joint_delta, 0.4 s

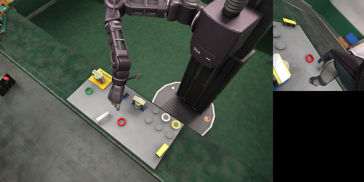R joints 95 50 -115 113 57 -40 47, 498 -119 842, 0 -1 -100, 84 55 -1, 32, tips 12 9 104, 13 70 106, 5 37 62, -8 34 55, -18 33 50. Torso joints 598. Base. Camera 675 208 1617, -31 -37 -87, -76 65 0

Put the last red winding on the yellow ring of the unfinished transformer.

R474396498375584569388501t500499500i500501500m500500500r500500500l500500500 B500500500
